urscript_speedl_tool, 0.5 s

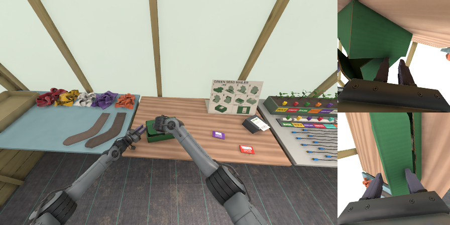R -62 641 471, -11 82 56, 15 57 -81, 58. L -188 712 504, 57 15 81, -82 8 57, 26. Base. Camera 802, 0 74 68, 100 0 0

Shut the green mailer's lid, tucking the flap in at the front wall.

speedl(in_tool([0.001, 0.008, 0.056, 0.00, 0.00, 0.00]), a=5) # right
rq_move(97) # right
speedl(in_tool([0.000, -0.001, 0.001, 0.00, 0.00, 0.00]), a=5) # left
rq_move(185) # left
set_base([0.000, 0.000, 0.000])
